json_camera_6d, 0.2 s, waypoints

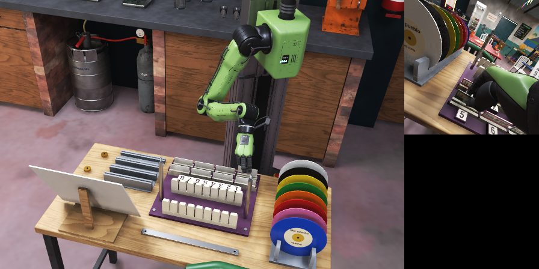R 177 134 1679, 6 88 47, -24 47 -85, 0, tips 15 41 124, 24 54 125, 5 52 125, -10 43 56. Base. Camera 1956, 4 -80 -60
{"arm": {"position": [0.177, 0.134, 1.679], "rotation": [0.968, 0.061, -0.245, -0.244, 0.475, -0.846], "gripper": 0.000, "thumb": [0.015, 0.041, 0.124], "index": [0.024, 0.054, 0.125], "middle": [0.005, 0.052, 0.125], "ring": [-0.010, 0.043, 0.056]}, "base": [0.000, 0.000, 0.000]}

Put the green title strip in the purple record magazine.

{"arm": {"position": [0.177, 0.138, 1.683], "rotation": [0.968, 0.043, -0.247, -0.238, 0.469, -0.851], "gripper": 0.000, "thumb": [0.017, 0.057, 0.118], "index": [0.022, 0.047, 0.123], "middle": [0.005, 0.045, 0.121], "ring": [-0.010, 0.042, 0.056]}, "base": [0.000, 0.000, 0.000]}
